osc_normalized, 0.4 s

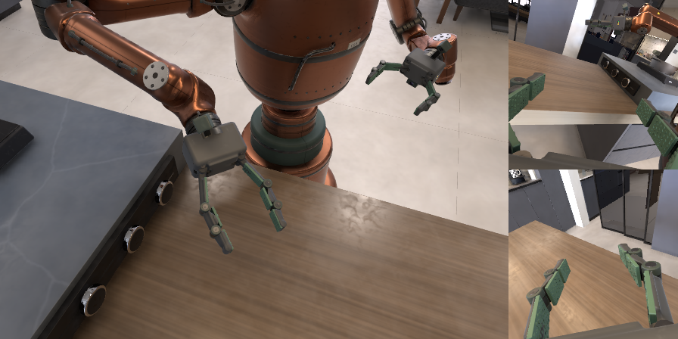R 653 -445 299, 94 4 -33, 6 -100 6, 82. L 382 74 201, 36 -93 -7, -92 -37 13, 138. Camera 942 -571 815, -59 27 -76, 41 91 0

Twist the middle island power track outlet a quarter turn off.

[0.287, -0.153, -0.327, -0.173, -0.168, 0.261, -0.20, 0.001, -0.002, -0.001, 0.000, 0.000, 0.000, -1.00]
